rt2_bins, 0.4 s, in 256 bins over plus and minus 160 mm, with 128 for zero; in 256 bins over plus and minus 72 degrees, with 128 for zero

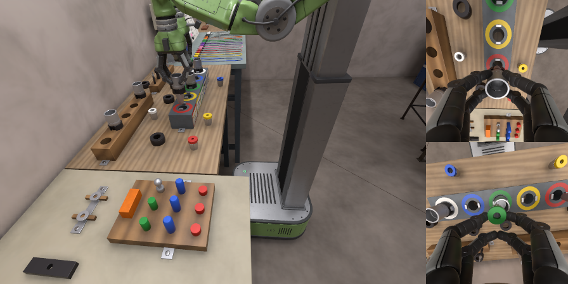R 412 -20 1035, -2 0 -100, 11 99 0, 25, tips 18 -20 146, 18 21 146, -18 6 141, -18 -6 142. L 396 172 1033, 1 0 -100, -100 2 -1, 16, tips 19 16 146, 18 -16 146, -18 -16 146, -18 17 146. Base. Camera 191 821 1304, 12 -76 -64, -99 -10 -7

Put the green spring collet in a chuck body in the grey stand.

0 128 136 124 128 128 128 234 128 128 128 128 128 128 128 128 128 128 128 128 128 128 128 128 128 128 254 128 128 128 128 128 128 128 128 128 128 128 128 128 128 128
